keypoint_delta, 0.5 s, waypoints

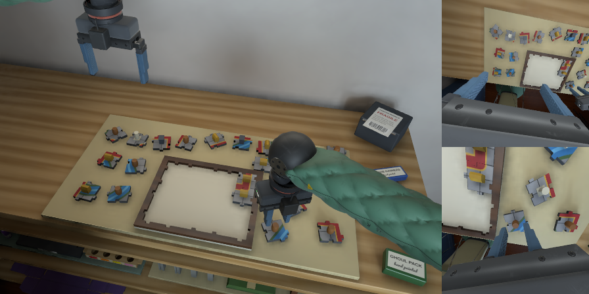R 138 664 443, 0 100 1, 98 0 22, 34. L -215 412 642, 0 100 0, 96 0 -27, 110. Camera 733, 1 70 71, 100 -2 0

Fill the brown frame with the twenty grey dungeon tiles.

R501502500499499499499499499 L501500500500501500500500500
